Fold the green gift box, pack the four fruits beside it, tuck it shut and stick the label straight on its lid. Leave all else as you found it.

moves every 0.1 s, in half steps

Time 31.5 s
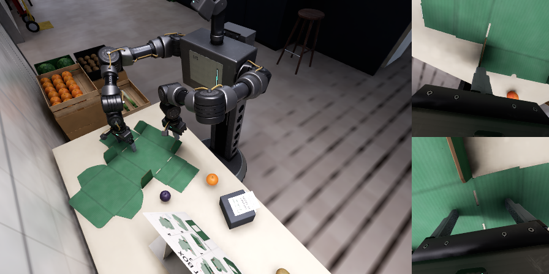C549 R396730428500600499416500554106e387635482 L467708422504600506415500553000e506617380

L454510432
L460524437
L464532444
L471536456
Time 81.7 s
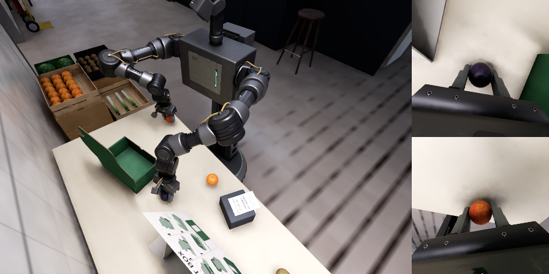C549 R449726477507598517407501537045e390634478 L459725352486597481420500560046e521628369

R492418486 L501400527499500502500e517426508
R482406480499502502500 L488390541e505422517
R457416464493504504500 L446410552493502506500e469442531
R430440451488508508500 L405444562488502508500
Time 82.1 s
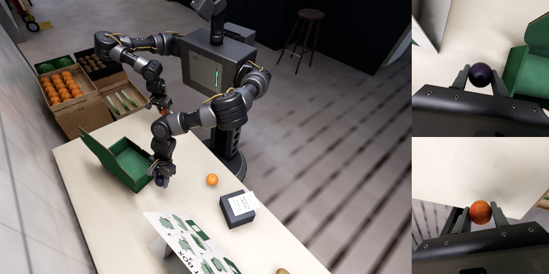C549 R444709471505599513408500539045e389617484 L453706361482596478420500561046e522614372

R409468442484510509500 L381476566486504508500
R402486438482510509500 L375488564488504510500
R400494439482510511500e479484545 L376506563491502507500
R402496440482510511500e489476536 L388522560
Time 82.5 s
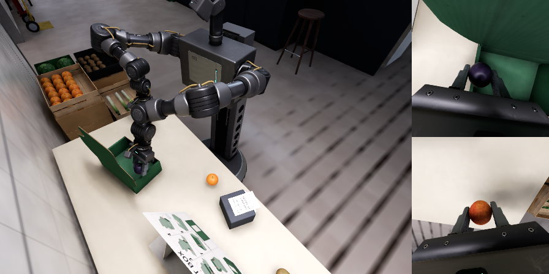C549 R426706461500600503411499545045e384612495 L431705372478593471421500562046e502615385

R402494438480510512500e489484534 L404556551499500502500
R397496437480512512500e487500528 L425584537
R397496437480512512500 L458594520
R399496435480510512500 L485580506
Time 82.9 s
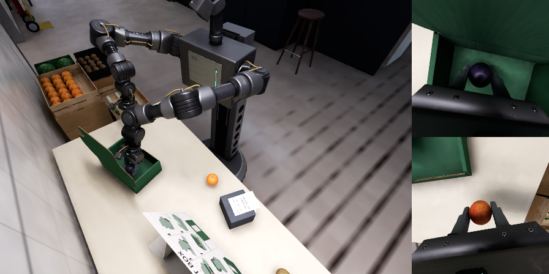C549 R403705446492599488415499553045e381611501 L415721381477593471421500562046e486628397

R404494437481510514500 L501556498
R404494437483510513500 L504536499
R400494439480512512500 L502518499
R400494440480510512500 L500506500
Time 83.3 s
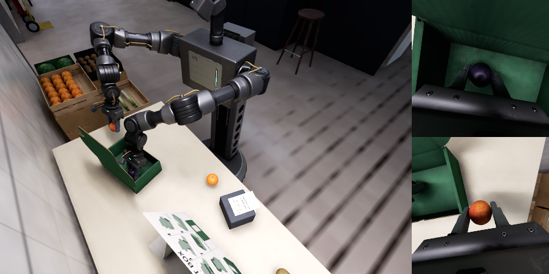C549 R385703435484596479419499558045e379614504 L415728381477593471421500562046e485635397

R418496450484508511500
R439496461488506508500
R469498478
R492498492497502503500
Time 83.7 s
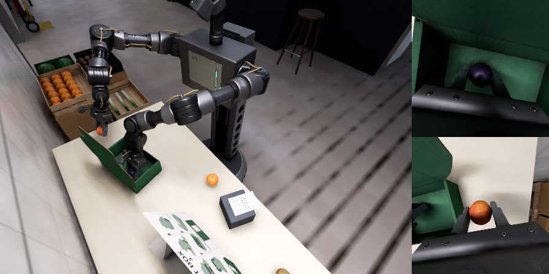C549 R372703427478593471422500562045e378617504 L415728381477593471421500562046e485635397

R502500499
R502500499
L502500499500500500514
hold
hold
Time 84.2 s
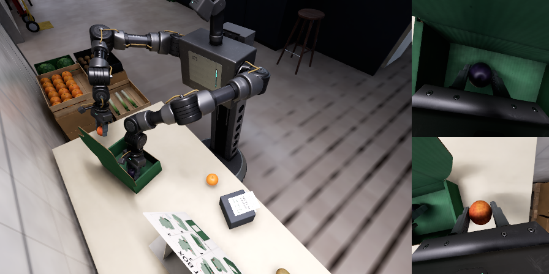C549 R372703427477593471422500562045e378617504 L415728381477593471421500562052e486635397

L500500500
hold
L501496502
R503500497 L503490503e504506493
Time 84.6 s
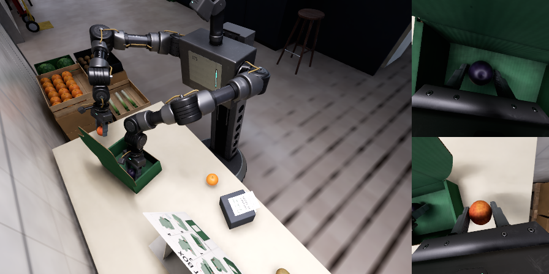C549 R372703427477593471422500562045e378617504 L415728381477593471421500562060e486635397

R518500476500498500500 L509468510e512492484
R538500450 L517442518
R559502421500496500500 L531408522
R573508405500496500500 L547392520
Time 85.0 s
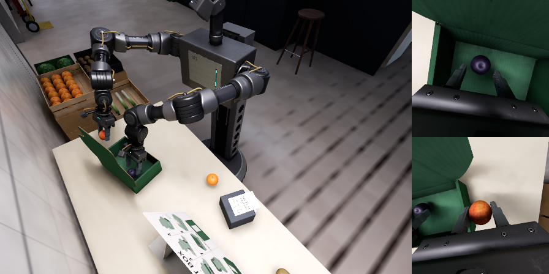C549 R378703418478593471421500561045e382618494 L418717384477593471421500562060e489628393

R584518398500496500500 L577402499
R583532404 L603430475501500498514
R571558418 L624460459503500497500
R554584439 L630480460507500496500e608466433
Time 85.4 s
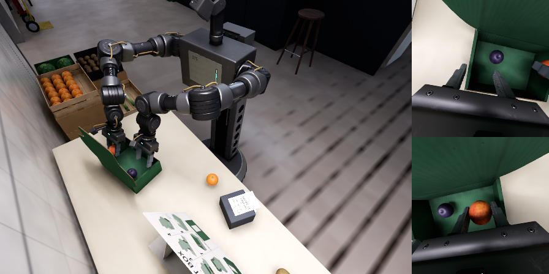C549 R393708400478593471420500560045e395624474 L434702382477593471422500562060e506615381

R529590469 L638496472510498491500
R508576492 L639504486513498488500
R497554503e501534496 L640508494517498487500
R499536504e501518498 L642512496517498485500
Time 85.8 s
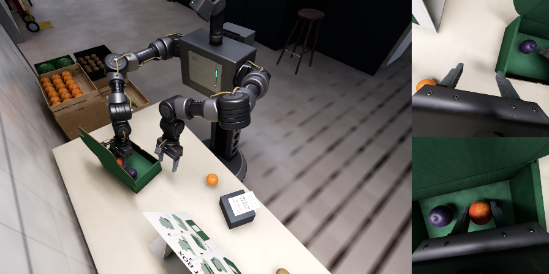C549 R398725394478593471420500560045e399635468 L461701377482596477421500562074e529612369

R502516501 L646512495517498485500
R502506501 L646512495517498487500
L643512493517496487500
L640514494517496485500e622510485
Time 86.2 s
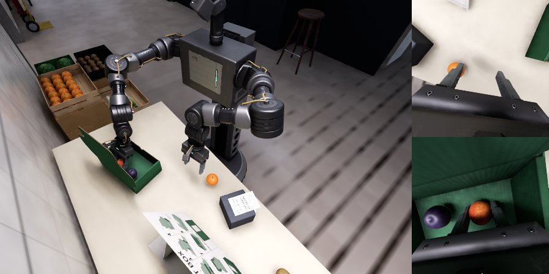C549 R398728395478593470420500560045e399636468 L494703376491599489420500560074e553614363

L617512496515498487500e602508494
L588508496512500490500
L551506498
L518502499
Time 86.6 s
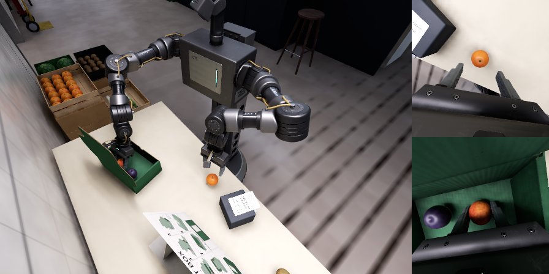C549 R398728395478593470420500560045e399636468 L512704375497600497420500559074e570616363

hold
hold
hold
hold
L498500499
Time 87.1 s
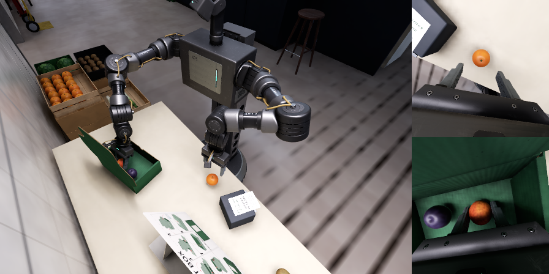C549 R398728395478593470420500560045e399636468 L513705375498600497420500559074e570616363

hold
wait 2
R500500500500500500500
hold
hold
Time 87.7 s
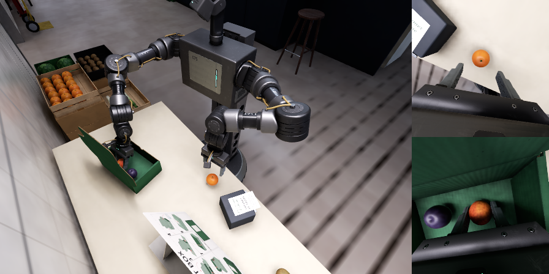C549 R398728395478593470420500560045e399636468 L513705375498600497420500559074e570616363

L500500500
R498500501500500500516
L497526497
L492560494
L490584494
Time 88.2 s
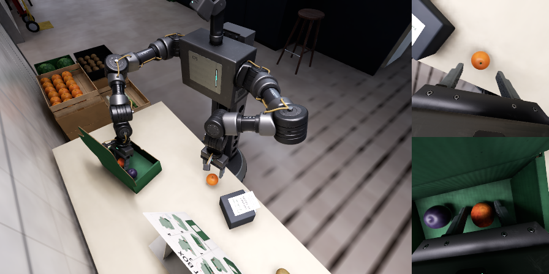C549 R398728395478593470420500560061e399636468 L512708375498600497420500559074e568619361

R502500501 L493588496
R507480509 L498578499
R511452516 L500560500500500500497e486534496
R514420529 L500534500
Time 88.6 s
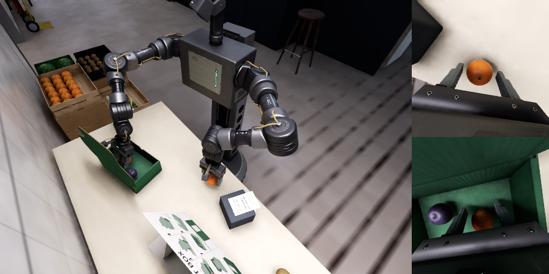C549 R399724396478593470420500560061e398633470 L511726374498600497420500559074e564629360

R516398543 L500514500
R494398562
R464418579e451436576 L501500502500500500497
R436440590501500498500e443448593
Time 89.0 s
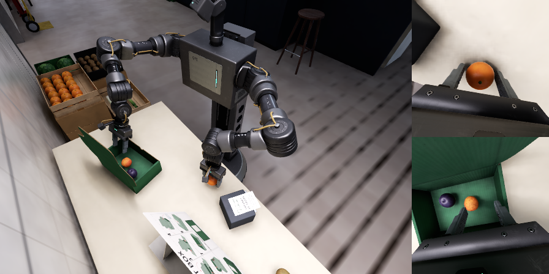C549 R398705407478593470420500560061e391619481 L511728374498600497420500559068e563630359

R421452597503500497500 L498498501500500500497
R419454597507500496500
R424444592510500493500 L500498500500500500497
R438446577512500490500
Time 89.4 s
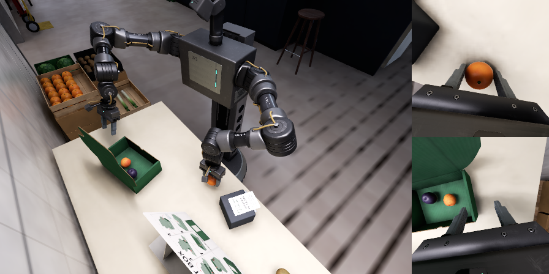C549 R384696424480594472420500560061e381612501 L511728374498600497420500559062e563630359

R451454561510500493500 L500500500500500500497
R469472538507500496500
R486488516 L500500500500500500497
R499498502502500499500
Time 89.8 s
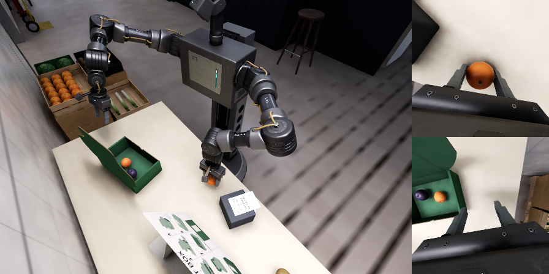C549 R375688436484596478420501560061e378608510 L511728374498600497420500559058e563630359

L500500500500500500497
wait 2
R498500501
hold
R498500501 L501500502
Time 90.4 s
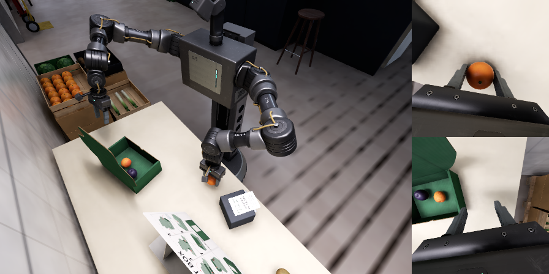C549 R375688435484596478420500560061e379608510 L511728374498600497420500559057e563630359

hold
hold
L501470502
L499436502
L485400504499500502500
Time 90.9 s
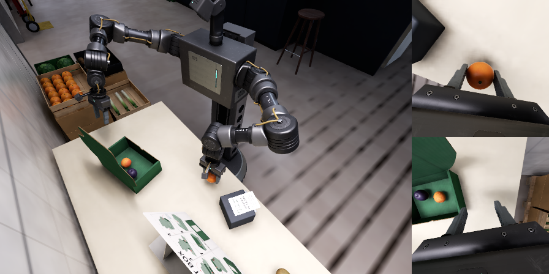C549 R375688435484596478420500560061e379608510 L511720374498600497420500559057e564626360

L463388510
L421412514497500503500
L384452518495500504500e392460515
L360482518493500504500e367476520
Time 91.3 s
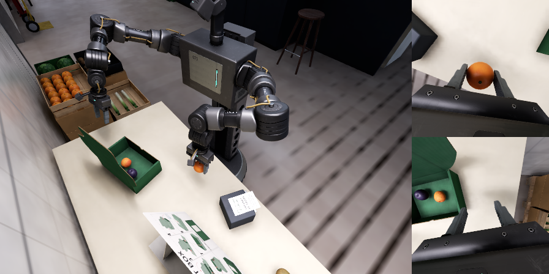C549 R375687436484596478420500560061e379608510 L493704377496600494420500559057e554615363

L356490519493500504500e365484529
R500500500 L360492520493500504500
L361492522491500507500
L361494522491500507500
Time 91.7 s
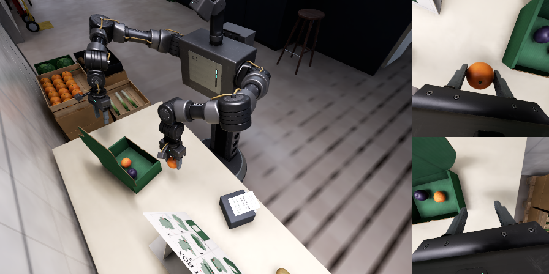C549 R375688435484596478420500560061e379608509 L464703381493599489420500559057e526613370

L361498522493500506500
L361510530495500505500
L372528540
L393558542497502503500e399546570
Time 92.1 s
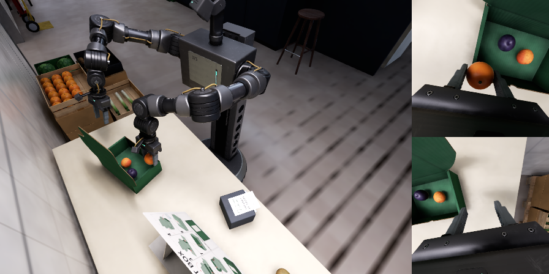C549 R375688435484596478420500560061e379608509 L437706388490599487419500559057e503617383

L418584535
L455592519
L485582504
L501560496
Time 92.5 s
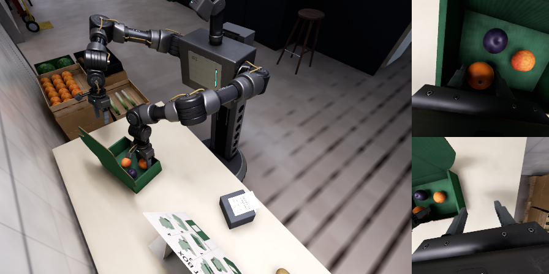C549 R375688435484596478420500560061e379608510 L429724392490599486420500560057e491629391

L504538499
L502516499
hold
hold
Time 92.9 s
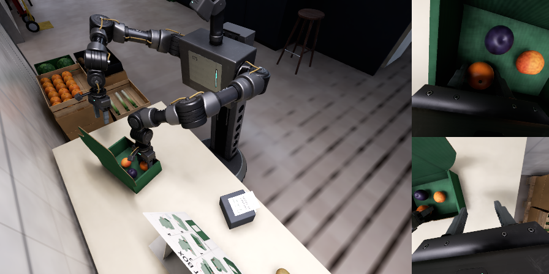C549 R375688435484596478420500560061e379608509 L429727392489598486420500560057e491633391

hold
L500502500500500500513
hold
hold
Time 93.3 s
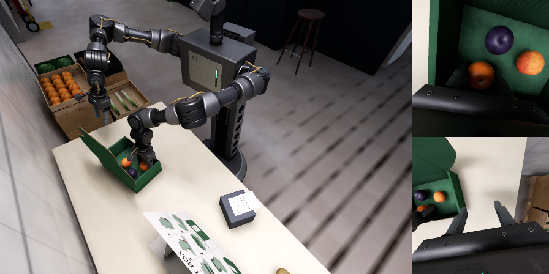C549 R375688435484596478420500560061e379608509 L429727392490598486420500560068e491633391

hold
hold
L502496499
L502488501
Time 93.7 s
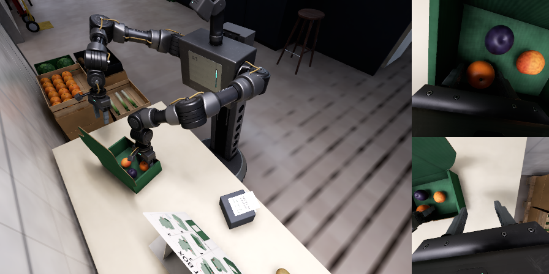C549 R375688435484596478420500560061e379608510 L429727392490598486420500560070e491633391

L504464505
L508436508
L519402509
L537384504
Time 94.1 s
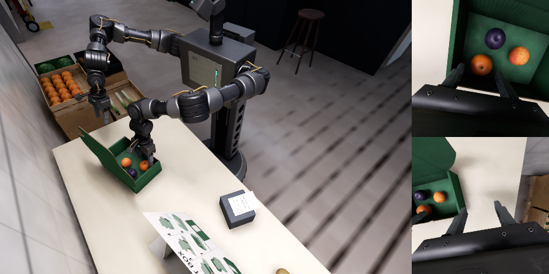C549 R375688435484596478420500560061e379608510 L432712393489598486420500560070e493625389

L566396484e564410468
L597426461500498500497e589414455
L616458441e608440441
L623480428500498500500
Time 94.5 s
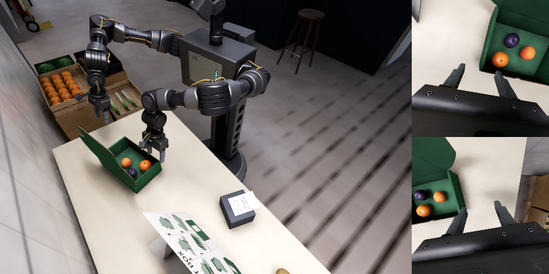C549 R375688436484596478420500560061e379608509 L451698385489598485420500559067e510608381

L621496419498496501500
L617504414494494502500
L613508413494492502500
L611510413494492502500e616506463
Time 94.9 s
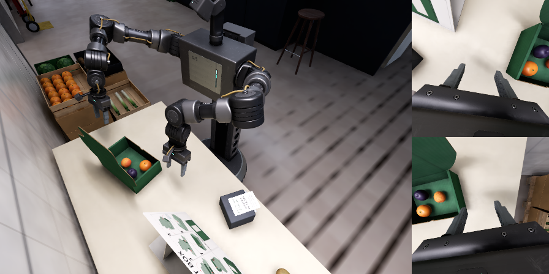C549 R375688435484596478420500559061e379608510 L472698370488598482417500556067e535608369

L611510413494494502500e619508471
L611510413492494502500e620514477
L611510413493492504500e618522484
L611510413495492504500e620524492
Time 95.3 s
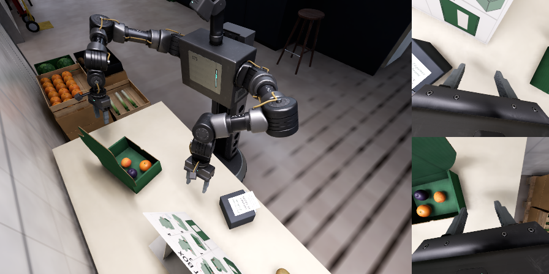C549 R375688435484596478420500560061e379608510 L497701350486596476414500552067e560611363

L609510414495494504500e614526499
L610508411492494502500e614532506
L612510411492494502500e608546509
L610510411492492502500
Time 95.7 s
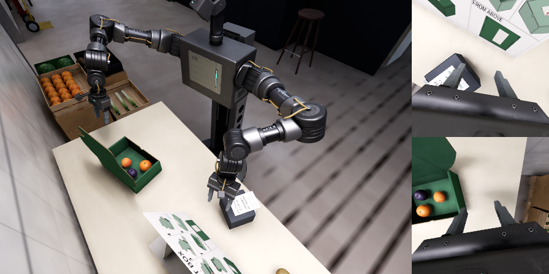C549 R375688435484596478420500560061e379608510 L520703331485595472412501548067e584618364

L612510411493492504500
L609508414493494504500
L611508413493494504500e573542523
L609508414492492502500
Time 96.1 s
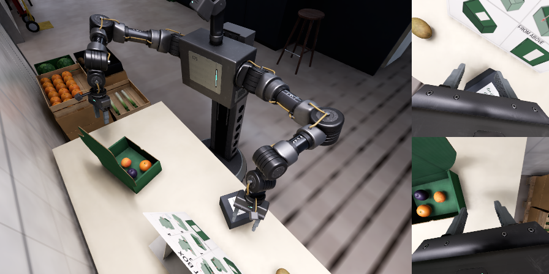C549 R375688435484596478420500560061e379608510 L543705313484593467410500544067e601627369

L610508411492492502500
L608508412493494504500
L611508413493494504500
L606508417492494502500
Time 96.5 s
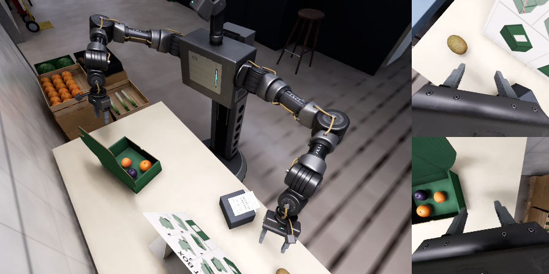C549 R375688435484596478420500560061e379608509 L565707295483591462408500540067e609632372

L590506427494494502500
L567504444496494501500
L535502468
L511500489
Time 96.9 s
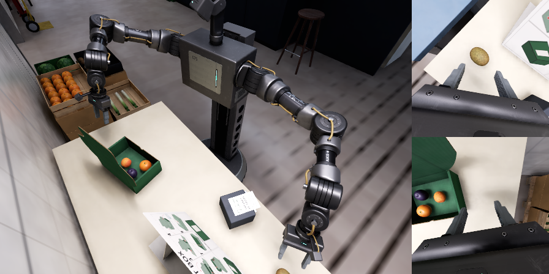C549 R375688435484596478420500560061e379608509 L578708286484590460407500537067e608634371

hold
L498498501498500501500
hold
hold
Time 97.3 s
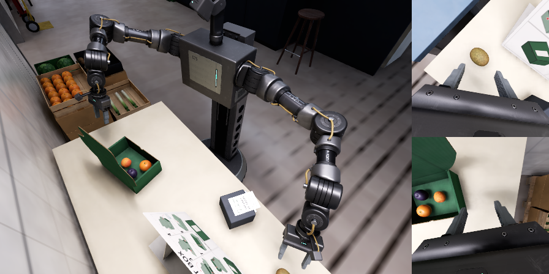C549 R375688435484596478420500560061e379608509 L578708286484590459407500537067e608634371

L493530481
L487558462
L485578454
L486580458
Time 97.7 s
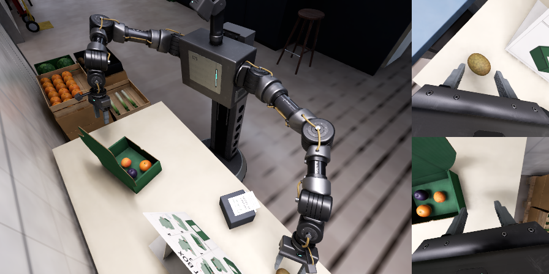C549 R375688435484596478420500560061e379608510 L575717280484590460407500537067e599638367

L490566470
L492548479
L495526489
hold
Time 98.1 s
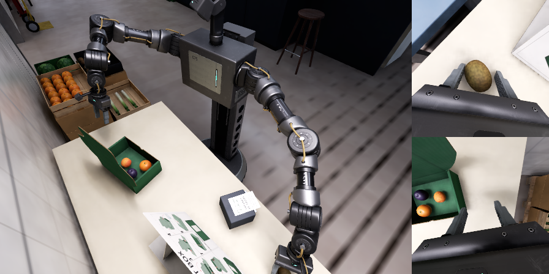C549 R375688435484596478420500560061e379608509 L574728275484590459407500537067e590645363

hold
L500498500500500500497
hold
L500500500500500500497
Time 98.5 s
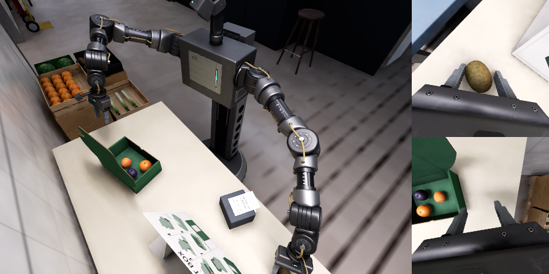C549 R375688435484596478420500560061e379608509 L574728275484590459407500537061e589645363

L500500500
L500500500500500500497
hold
L500500500500500500497
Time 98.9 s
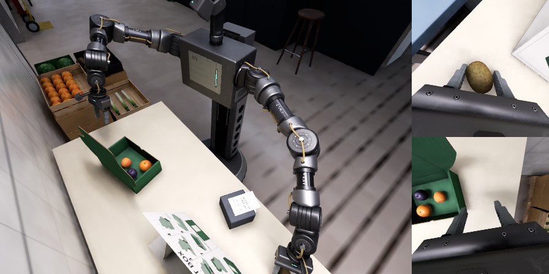C549 R375688435484596478420500560061e379608509 L574728274484590459407500537056e589645363

hold
L501500502500500500497
hold
hold
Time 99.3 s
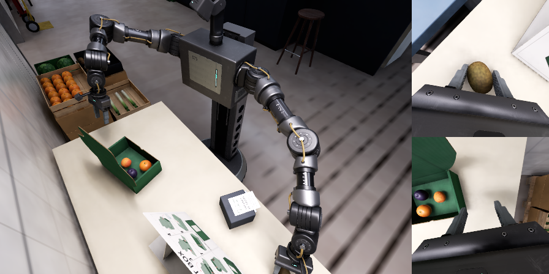C549 R375688435484596478420500560061e379608509 L574728275484590459407500537054e589645363

hold
L505472511500500500497
L509442526
L506410544
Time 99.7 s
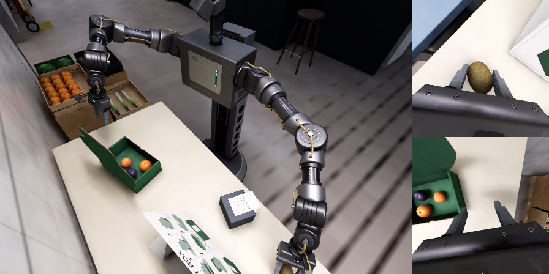C549 R375688435484596478420500560061e379608509 L575721278484590459407500537053e595641365

L494398562
L460410573502504499500
L425434581505506496500
L400456582507506496500
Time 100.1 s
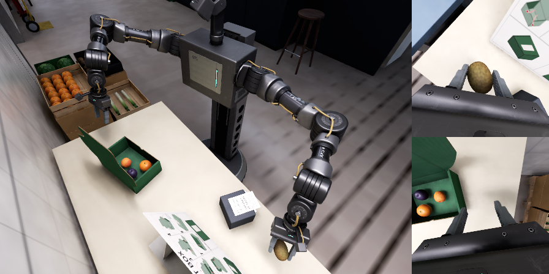C549 R375687436484596478420500560061e379608509 L568706291484590460408500538053e608633371

L392466582507506496500
L392470582508506498500e474476489
L392470582506506498500e460466484
L392470582505506496500e453468482
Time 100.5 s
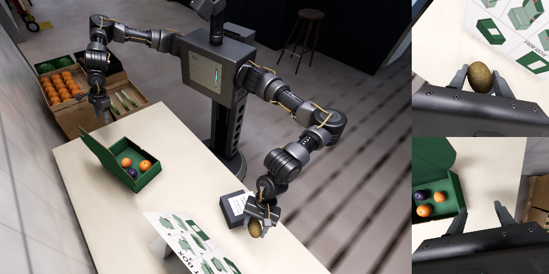C549 R375688435484596478420500560061e379608509 L544699309485592465409501542053e604629370

L388470583507506496500e442468479
L390470582508506498500e431466478
L390470582508506498500e424454482
L391470584506506498500e417446486
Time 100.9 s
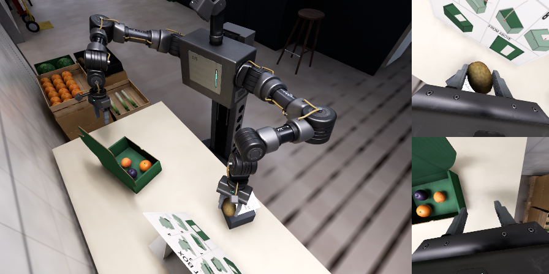C549 R375688435484596478420500560061e379608509 L522693326485594469411501546053e591621366

L391472584505506496500e406438491
L391480584507506496500e397440495
L392490582507504496500e393456496
L392504582506506498500e392474499
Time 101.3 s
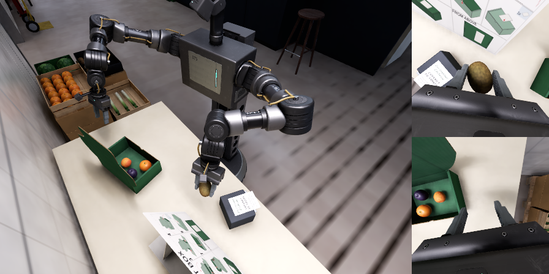C549 R375688435484596478420500560061e379608509 L500689343487595473413502549053e571610364

L394516581506506498500e388488502
L394522581506506498500e384496507
L393520584506506498500e379500513
L391520584506506498500e379500521
